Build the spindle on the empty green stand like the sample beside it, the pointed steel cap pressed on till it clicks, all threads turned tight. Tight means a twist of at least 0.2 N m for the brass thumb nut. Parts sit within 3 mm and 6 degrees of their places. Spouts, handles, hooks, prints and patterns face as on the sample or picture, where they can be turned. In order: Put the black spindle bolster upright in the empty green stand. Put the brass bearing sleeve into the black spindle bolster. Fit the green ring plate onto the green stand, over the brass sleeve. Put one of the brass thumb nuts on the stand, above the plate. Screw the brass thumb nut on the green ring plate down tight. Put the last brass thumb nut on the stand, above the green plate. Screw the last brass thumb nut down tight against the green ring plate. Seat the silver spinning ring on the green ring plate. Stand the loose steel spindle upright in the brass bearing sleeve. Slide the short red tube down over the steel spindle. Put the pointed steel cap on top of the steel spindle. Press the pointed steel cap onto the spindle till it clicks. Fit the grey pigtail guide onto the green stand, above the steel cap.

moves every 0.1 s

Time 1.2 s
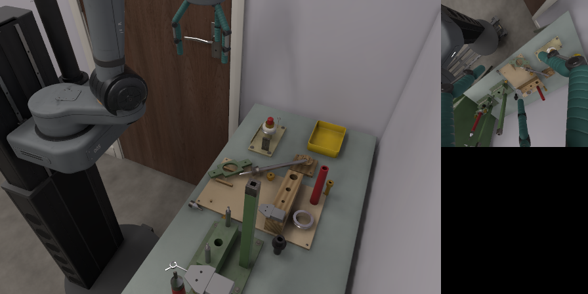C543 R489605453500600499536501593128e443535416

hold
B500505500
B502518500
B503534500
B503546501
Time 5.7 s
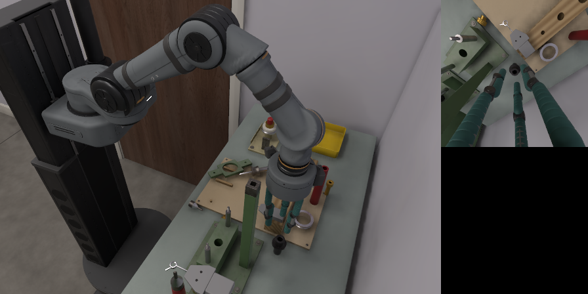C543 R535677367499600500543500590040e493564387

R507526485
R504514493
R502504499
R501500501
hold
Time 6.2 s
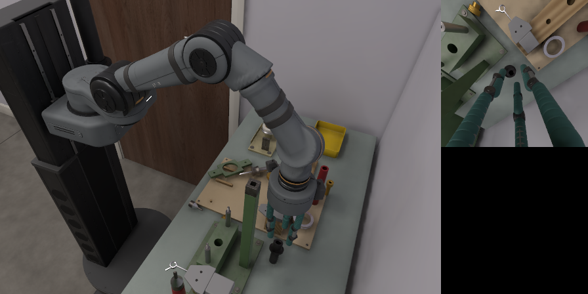C543 R537682364501600500544500590040e496570384

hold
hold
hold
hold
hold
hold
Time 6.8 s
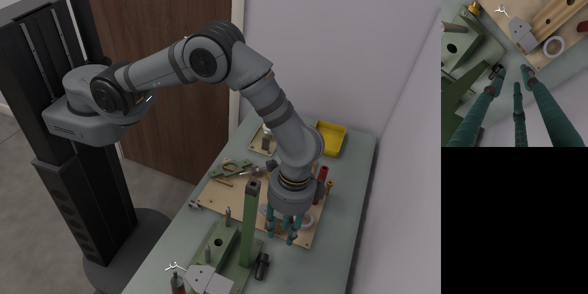C543 R537682364501600500544500590040e496570384

R499499500499502500500
R498499500497505500500
R496499500496509500500
R495500499494511500500
R493502498493513500500
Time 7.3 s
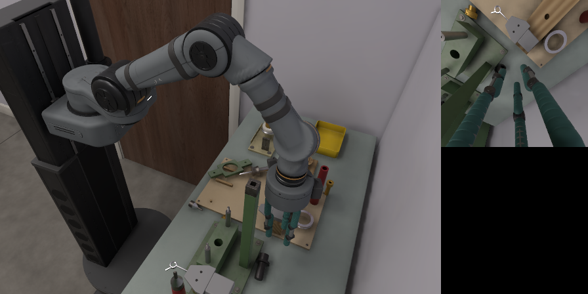C543 R535682364501600493554505584040e496567387

R492503499492515500500
R492504499491516500500
R493504498491515499500
R494505497491515499500
R494505497491516499500
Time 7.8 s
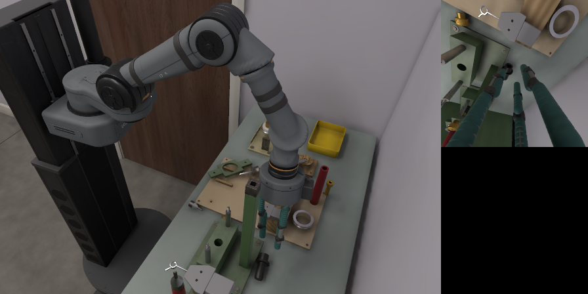C543 R531684363498598478575516564040e498566393

R495506497492516500500
R495506497492516500500
R496506496491516499500
R496507496491516499500
R497507497492515500500
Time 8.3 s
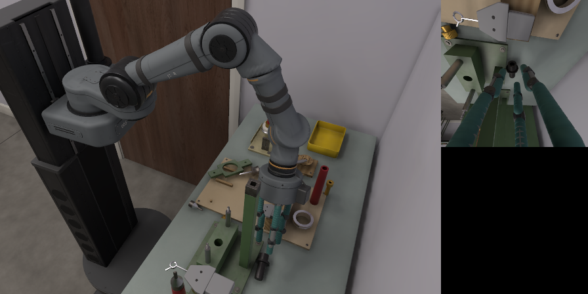C543 R529688361491593465591523535040e503570397

R497506497492513500500
R498505497493511499500
R499504498495509499500
hold
hold
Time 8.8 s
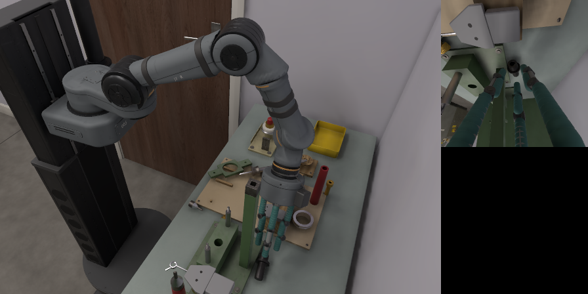C543 R528690360484589458596525516040e507575400

hold
R498504498
R497510495
R496515493
R496517492
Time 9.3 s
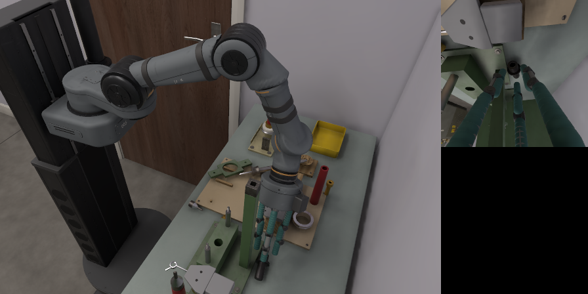C543 R527694358484589458596525516040e508578398

R497515492
R497512494
R499506497500500500500
hold
hold
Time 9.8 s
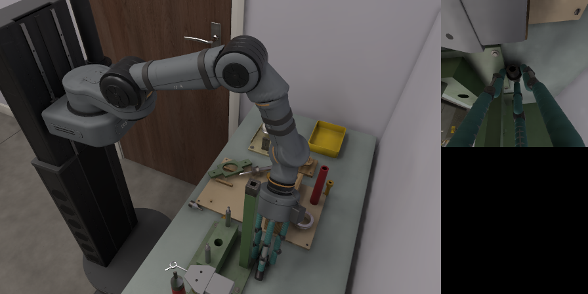C543 R526699355484589458596525516040e509582396

hold
R500500500500500500485
hold
hold
hold
